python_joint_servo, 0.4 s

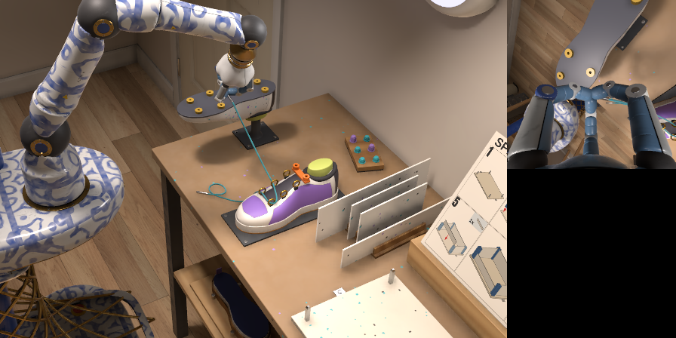R joints 24 22 13 89 19 79 65, 505 -12 220, -5 42 -91, 13 -90 -42, 0, tips 0 -7 131, 8 3 131, -8 3 132. Torso joints 467. Base. Camera -128 -1460 1313, 34 69 -65, 90 -43 2
arm.servo_j([0.422, 0.382, 0.226, 1.554, 0.338, 1.372, 1.130])
arm.gripper.move(0.000)
arm.move_thumb(0.000, -0.007, 0.131)
arm.move_index(0.008, 0.003, 0.131)
arm.move_middle(-0.008, 0.003, 0.132)
torso.move(0.467)
base.move(0.000, 0.000, 0.000)

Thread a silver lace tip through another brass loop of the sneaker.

arm.servo_j([0.402, 0.366, 0.236, 1.552, 0.351, 1.387, 1.161])
arm.move_thumb(0.000, -0.005, 0.129)
arm.move_index(0.003, 0.004, 0.129)
arm.move_middle(-0.003, 0.002, 0.128)
